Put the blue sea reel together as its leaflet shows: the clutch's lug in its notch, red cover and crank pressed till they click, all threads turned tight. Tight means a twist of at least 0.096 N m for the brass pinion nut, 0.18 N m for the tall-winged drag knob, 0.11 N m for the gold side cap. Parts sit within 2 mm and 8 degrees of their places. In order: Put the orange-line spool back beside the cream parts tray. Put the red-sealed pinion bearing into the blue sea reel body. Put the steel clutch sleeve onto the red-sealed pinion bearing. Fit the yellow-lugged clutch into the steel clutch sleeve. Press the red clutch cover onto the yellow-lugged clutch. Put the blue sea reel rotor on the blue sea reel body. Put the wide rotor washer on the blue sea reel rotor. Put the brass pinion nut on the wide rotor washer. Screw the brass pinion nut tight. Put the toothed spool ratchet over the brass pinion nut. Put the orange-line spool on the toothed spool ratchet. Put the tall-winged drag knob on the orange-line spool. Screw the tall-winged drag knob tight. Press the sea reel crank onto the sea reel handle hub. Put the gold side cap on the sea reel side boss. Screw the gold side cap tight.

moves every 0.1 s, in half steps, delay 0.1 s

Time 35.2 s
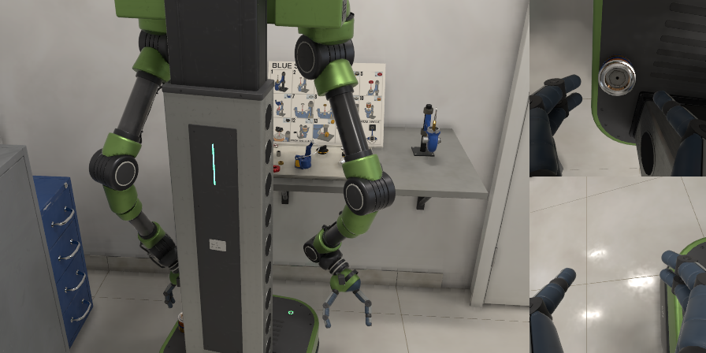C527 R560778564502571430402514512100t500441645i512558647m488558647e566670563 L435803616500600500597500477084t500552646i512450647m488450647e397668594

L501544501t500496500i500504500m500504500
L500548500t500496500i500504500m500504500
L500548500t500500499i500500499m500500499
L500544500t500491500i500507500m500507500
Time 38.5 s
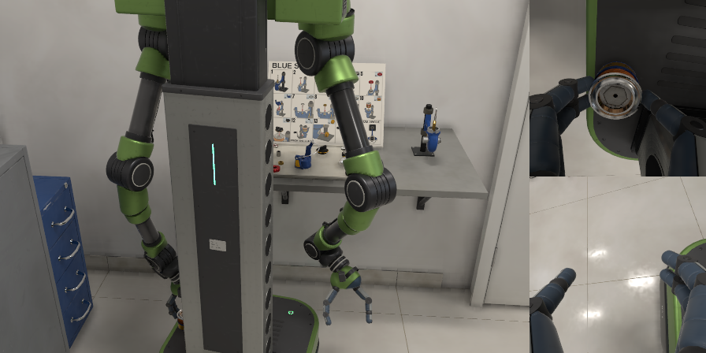C527 R560773564502571430402514512100t500441645i512558647m488558647e567665563 L435812615500600500597500477051t500534645i512466646m488465647e405671604

R500444500e501446499 L500444500e494444497
R500436500e503442494 L500436500e492440491
R500434500e503442494 L500434500e491438490
R500436500e502442496 L501436501e493440493
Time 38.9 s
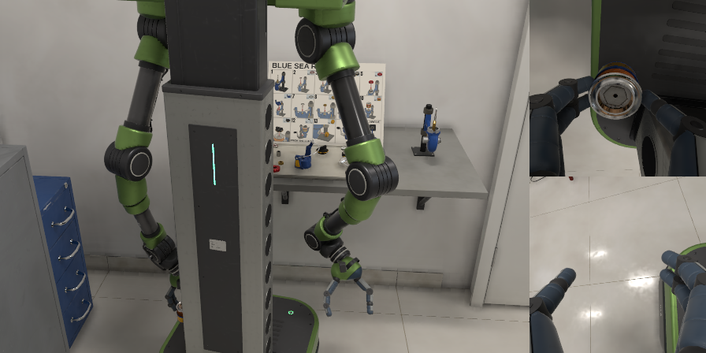C527 R560764564502571430402514512100t500441645i512558647m488558647e568655562 L435802615500600500597500477051t500534645i512466646m488465647e404661603

R499442501e500444500 L501442501e497444500
R499442501e500444500 L500442500e497444500
R500444503e500446500 L500444500e497444500
R501446501e499448501 L500446500e499446501
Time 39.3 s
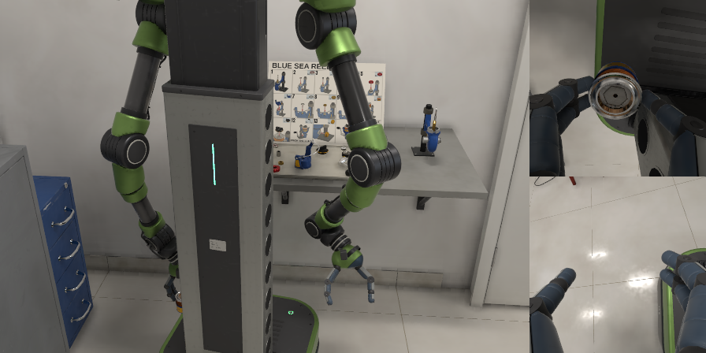C527 R560754564502571430402514512100t500441645i512558647m488558647e568646562 L435792615500600500597500477051t500534645i512466646m488465647e404652602

R500446500e499448501 L500446500e499446501
R500448500e500448503 L500448500e500448503
R499446501e500448500 L500446500e499446501
R499448501e500448503 L500446500e499446501
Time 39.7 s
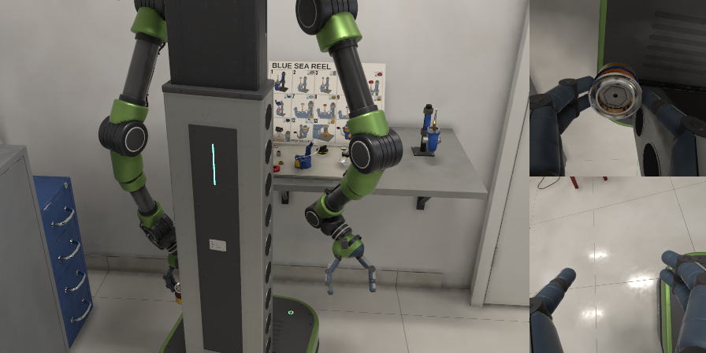C527 R560745564502571430402514512100t500441645i512558647m488558647e568637562 L435783615500600500597500477051t500534645i512466646m488465647e404643603

R499444501e500446500 L501444501e497444500
R500446500e500446500 L500444500e499446501
R501446501e499446501 L500446500e500446503
R501444501e500446500 L500444500e499444501
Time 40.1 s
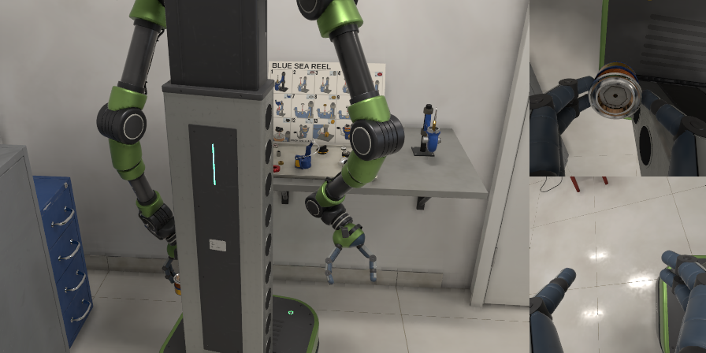C527 R560736564502571430402514512100t500441645i512558647m488558647e568628562 L435774615500600500597500477051t500534645i512466646m488465647e404634602

R500444503e499446501 L500446503e499446501
R500446500e500448500 L500446503e499446501
R500448500e499448501 L500448500e500448503
R500446500e500446500 L500446500e500446500
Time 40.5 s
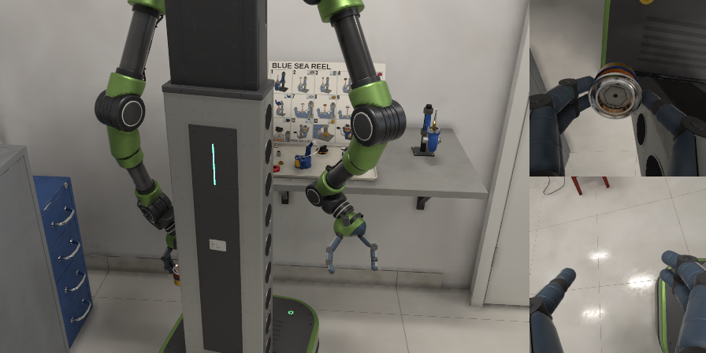C527 R560727564502571430402514512100t500441645i512558647m488558647e568619562 L435765615500600500597500477051t500534645i512466646m488465647e404625603

R499446501e500448503 L500446500e500446500
R499444501e500446500 L501444501e497446500
R500446500e499448501 L500446500e499446501
R500446500e500446500 L500446500e499446501
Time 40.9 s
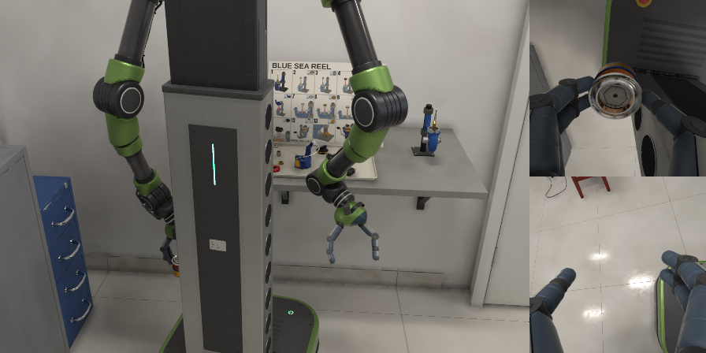C527 R560718564502571430402514512100t500441645i512558647m488558647e568610562 L435756615500600500597500477051t500534645i512466646m488465647e404616603

R501446501e501446501 L500446500e499446501
R500446503e501446501 L501446501e499446501
R500446503e499448501 L501446501e499446501
R500444500e500446500 L500444503e497446500
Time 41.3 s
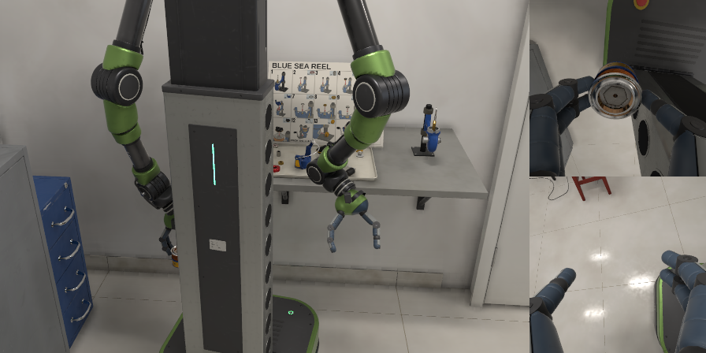C527 R560709564502571430402514512100t500441645i512558647m488558647e568601562 L435747615500600500597500477051t500534645i512466646m488465647e404607603

R500444500e500446500 L499444501e497444500
R500444500e500446500 L500444500e499444501
R499446501e499446501 L500444500e500446500
R499446501e499446501 L500446500e501446501
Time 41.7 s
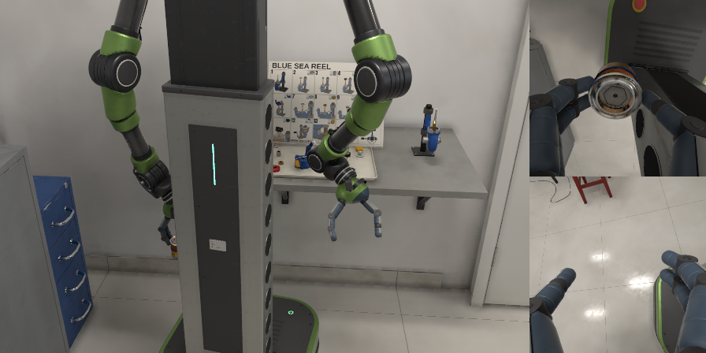C527 R560699564502571430402514512100t500441645i512558647m488558647e568591562 L435737615500600500597500477051t500534645i512466646m488465647e404597603

R501446501e499446501 L500446500e499446501
R501446501e499448501 L500448500e500448503
R501452501e498450504 L501452501e503450506
R500458500e497454508 L501458501e508456512
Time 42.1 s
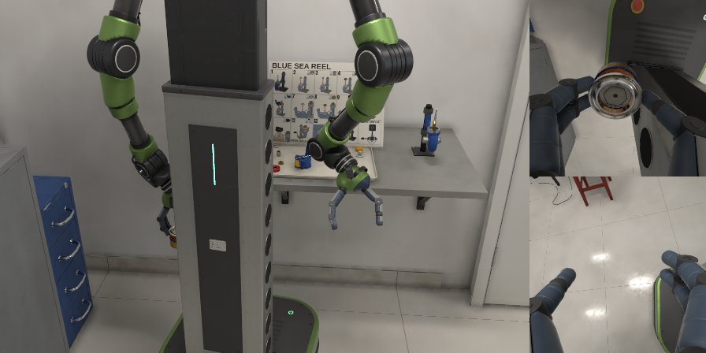C527 R560690564502571430402514512100t500441645i512558647m488558647e568583562 L435729615500600500597500477051t500534645i512466646m488465647e404588603

R499468501e495462507 L500466503e507464510
R500476500e498474504 L499476501e504474507
L499486501
R500492500
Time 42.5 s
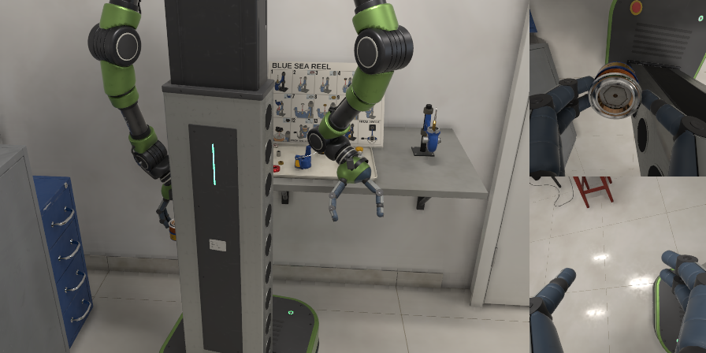C527 R560685564502571430402514512100t500441645i512558647m488558647e567578563 L435723615500600500597500477051t500534645i512466646m488465647e406584604

L500496500
hold
hold
R500498503 L503498503
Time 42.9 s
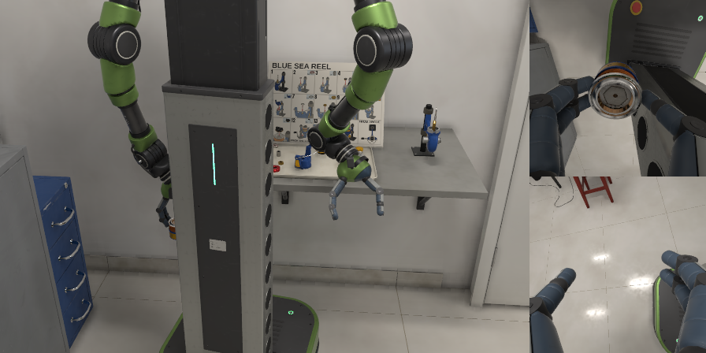C527 R560685564502571430402514512100t500441645i512558647m488558647e566577563 L435723615500600500597500477051t500534645i512466646m488465647e405583604

L512492513500502497500
L526486525502506493500
L542474540506510489500
L557464553509514486500
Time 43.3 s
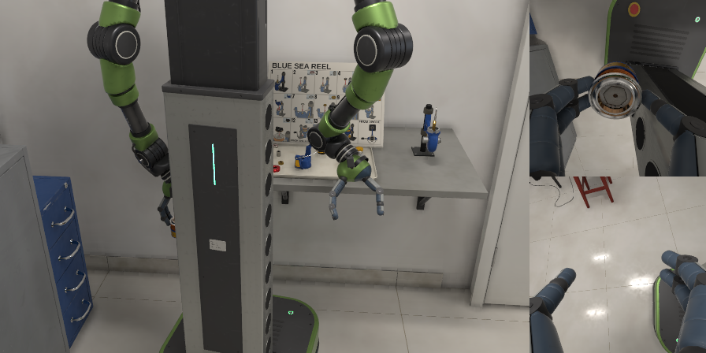C527 R560685564502571430402514512100t500441645i512558647m488558647e567577563 L437722618502600501597498475051t500534645i512466646m488465647e405583604

L572452567511518482500
L580444573511520482500
L574444565511518485500
L560448554510516488500
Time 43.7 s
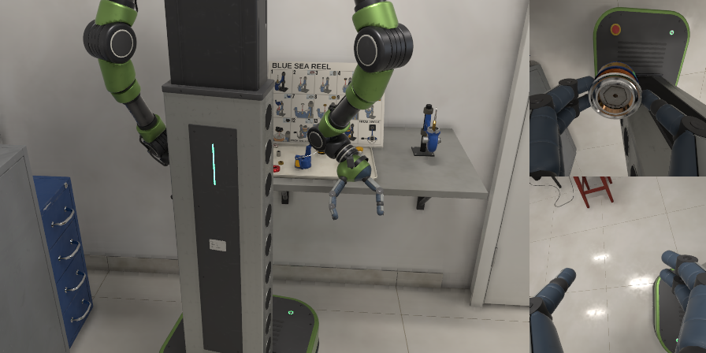C527 R560685564502571430402514512100t500441645i512558647m488558647e567577563 L449714629512599506593491465051t500534645i512466646m488465647e402582604

L548454546509512489500e472494517
L544458539509512492500e462496532
L537466531506510492500e500498497
L527474524504508496500e556500449
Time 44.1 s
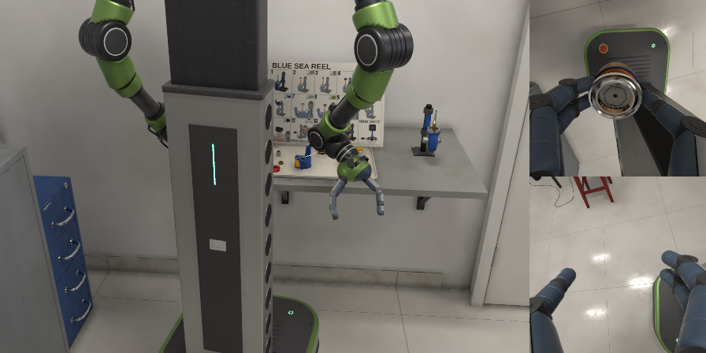C527 R560685564502571430402514512100t500441645i512558647m488558647e567577563 L457706637518598510590488457051t500534645i512466646m488465647e398581606

L516480518503504497500e566500439
L514482515501504499500e538498468
L514482515503504497500e503498494
L515482516503506497500e487498507
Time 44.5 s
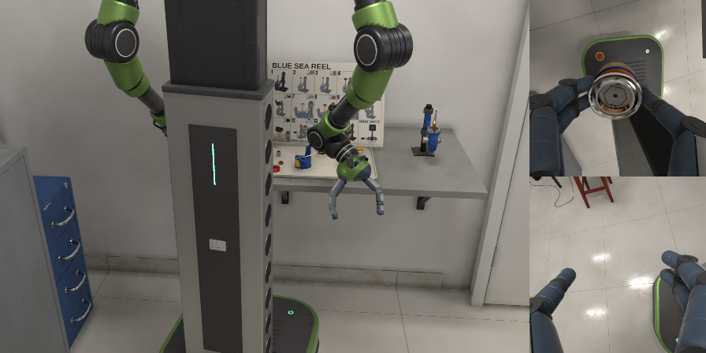C527 R560685564502571430402514512100t500441645i512558647m488558647e567577563 L461703639520597511588487454051t500534645i512466646m488465647e406581599

L513482518e484500509
L513482518503504497500
L515482516503504497500
L523472522506508497500
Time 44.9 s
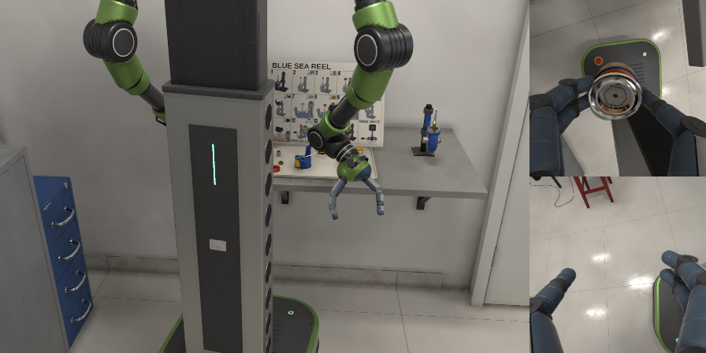C527 R560685564502571430402514512100t500441645i512558647m488558647e567577563 L463700642522597513587487452051t500534645i512466646m488465647e404581600

L538448538510512496500
L551424556514518495500
L561408566514520495500
L561400572517518498500
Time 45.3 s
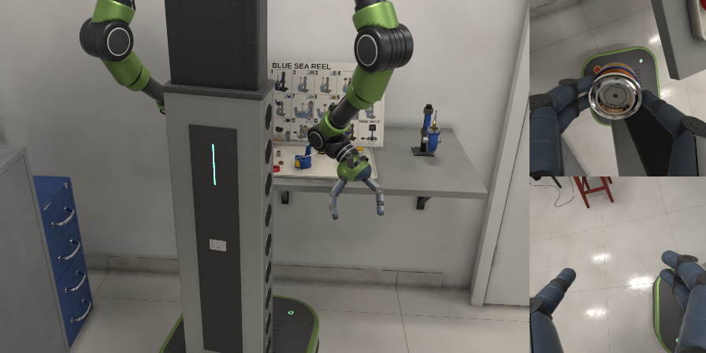C527 R560685564502571430402514512100t500441645i512558647m488558647e567577563 L470691649525595517582488445051t500534645i512466646m488465647e401581602

L559398573517518501500
L559398573518514502500
L560402578515512505500
L566412584514508506500
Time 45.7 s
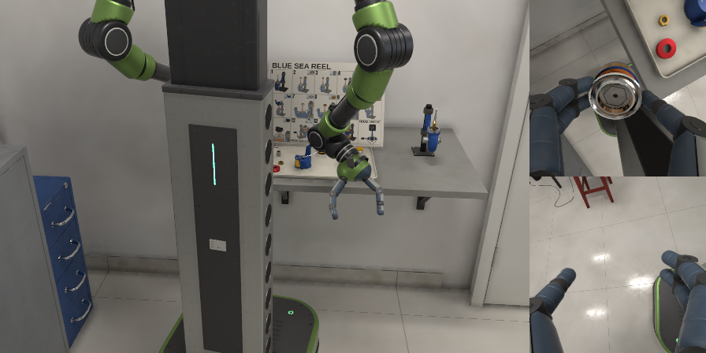C527 R560685564502571430402514512100t500441645i512558647m488558647e567577563 L480674661526594523576494436051t500534645i512466646m488465647e400582605

L574428590509502510500
L585452590504498513500
L598484586495492515500
L609514577488488516500
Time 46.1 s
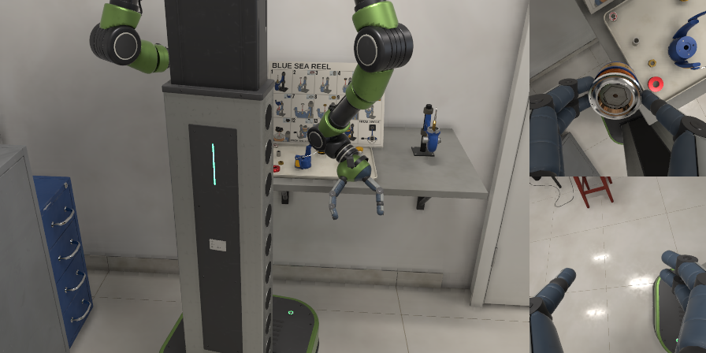C527 R560685564502571430402514512100t500441645i512558647m488558647e567577563 L492663676521594527576502435051t500534645i512466646m488465647e409589617

L616534567481486515500
L619544556475484515500
L621544546472484514500
L617540536472484514500
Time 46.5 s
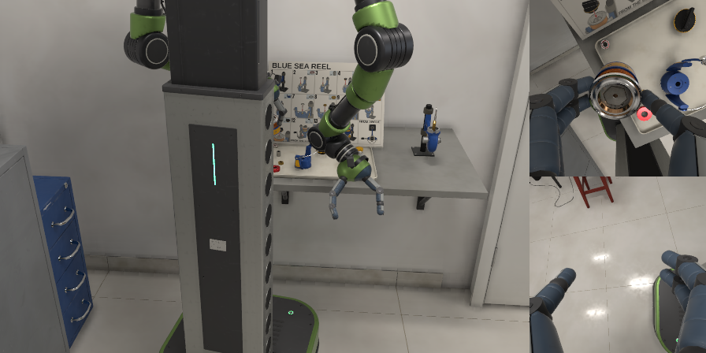C527 R560685565502571430402514512100t500441645i512558647m488558647e567577563 L511669687510598518581502441051t500534645i512466646m488465647e429595637

L604530527474486513500
L586518519478488512500
L563508513483492508500
L541502506488494505500
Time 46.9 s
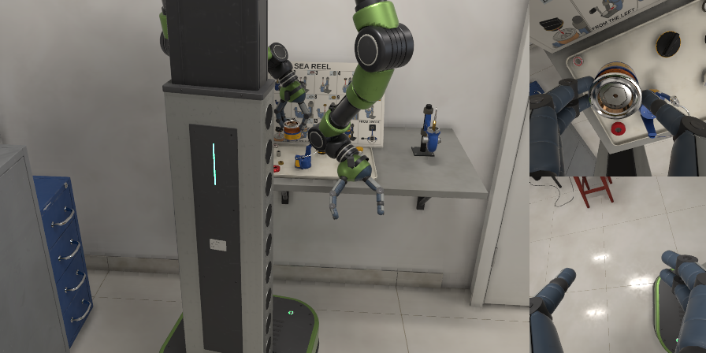C527 R560685565502571430402514512100t500441645i512558647m488558647e567577563 L528674692502600504585501447051t500534645i512466646m488465647e447593651

L521500502
hold
hold
hold
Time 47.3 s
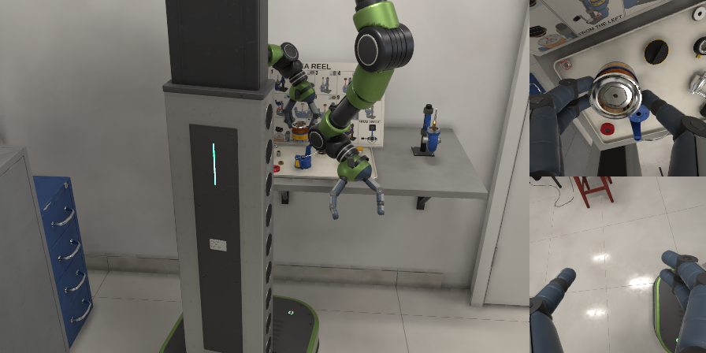C527 R560685565502571430402514512100t500441645i512558647m488558647e567577563 L532675693500600500586500449051t500534645i512466646m488465647e451592653

hold
hold
hold
L496498498
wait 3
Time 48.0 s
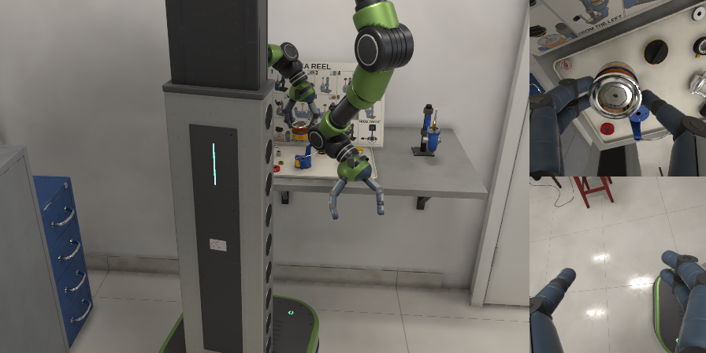C527 R560685565502571430402514512100t500441645i512558647m488558647e567577563 L532675693500600500586500449051t500534645i512466646m488465647e450592653

L499512499
L500528497
L500546497
L500556497
L499556499
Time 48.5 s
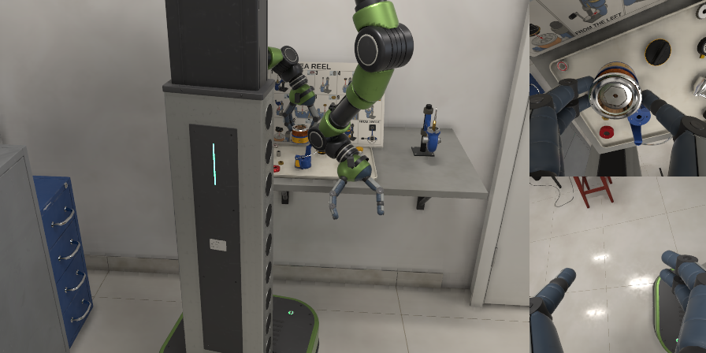C527 R560685565502571430402514512100t500441645i512558647m488558647e567577563 L532680692500600500586500449051t500534645i512466646m488465647e453591655

L497550497
L497536500
L497526500
L497514500
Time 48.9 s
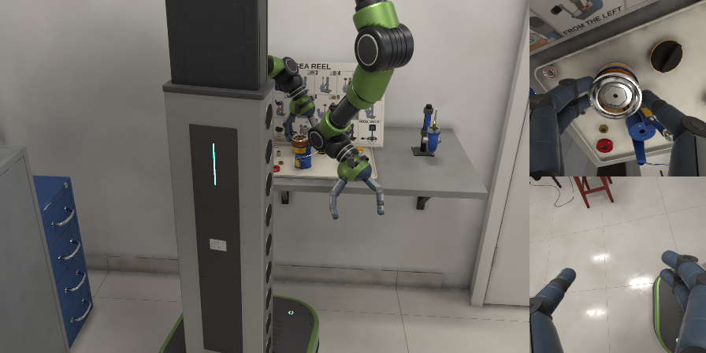C527 R560685565502571430402514512100t500441645i512558647m488558647e567577563 L532688692500600500586500449051t500534645i512466646m488465647e456590657

L497508500
Lt500492499m500509498
hold
hold
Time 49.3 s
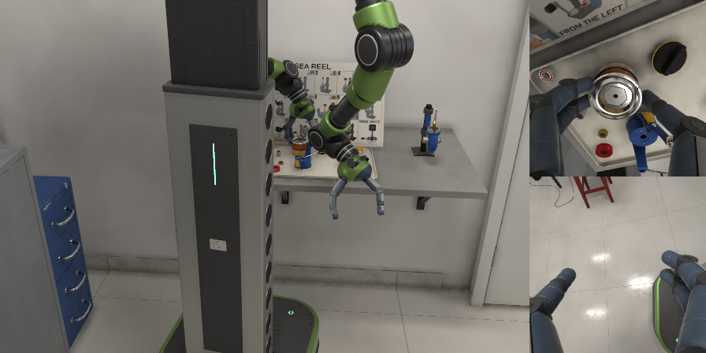C527 R560685564502571430402514512100t500441645i512558647m488558647e567577563 L532689692500600500586500449051t500534645i512467646m488466646e457590657

L499502499t500494499i500505499m500506499
Lt500498500i500502500m500502500
Lt500501500i500499500m500499500
Lt500502500i500498500m500498500
Lt500503500i500497500m500497500
Lt500504500i500496500m500496500
Lt500509500i500491500m500492500
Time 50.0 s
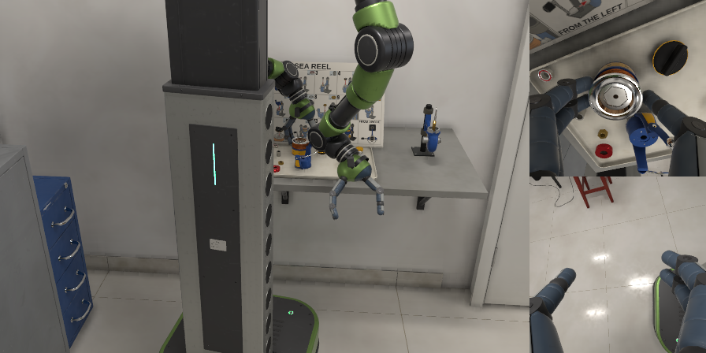C527 R560685565502571430402514512100t500441645i512558647m488558647e567577563 L532690692500600500586500449056t500537645i512464646m488463646e457590657

hold
hold
hold
hold
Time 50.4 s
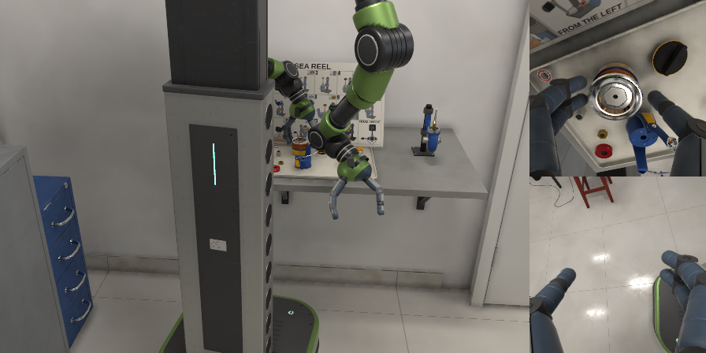C527 R560685565502571430402514512100t500441645i512558647m488558647e567577563 L532690692500600500586500449072t500545645i512456646m488456646e457590657

L497500500
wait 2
Rt500505500i500496500m500496500 L497486500
L497470500
Rt500502501i500500499m500500499 L497452500
R499500501t500508501i500495501m500495501 L493436501
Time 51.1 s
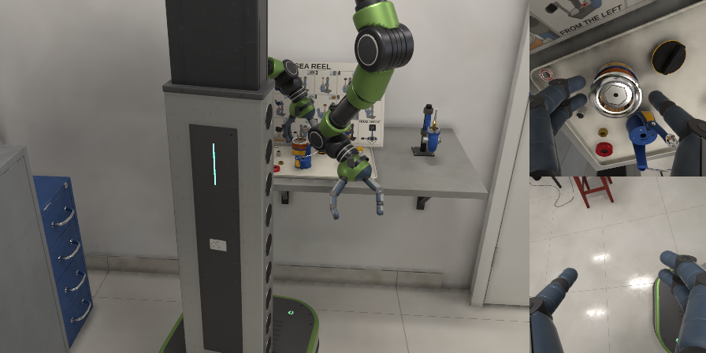C527 R560685565502571430402514512093t500445645i512555647m488555647e567577563 L532687692500600500586500449072t500545645i512456646m488456646e455591656

R495500518503496500500t500501500i500498500m500498500e503502506 L467426503501496499500
R491498538507492502500t500506500i500495501m500495501e498504507 L435420503504492499500
R484496566511486503500t500497500i500500499m500500499 L397422500507486499500
R476494590517482506500i500501500m500501500 L369426493508484500500
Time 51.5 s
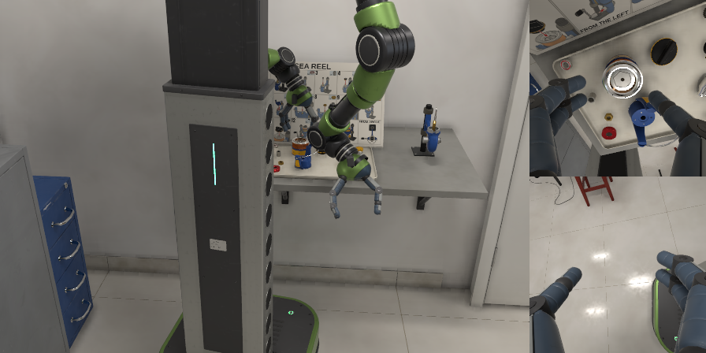C527 R560685568503572431401513510086t500449646i512552647m488552647e567578565 L526675693501600501587500451072t500545645i512456646m488456646e443594648

R468490616522476507500 L352436481508484503500
R460486634527474508500i500501500m500501500 L346448471508484509500
R453480647529472508500 L345468461508486514500
R446476648531472510500 L343486454505488520500
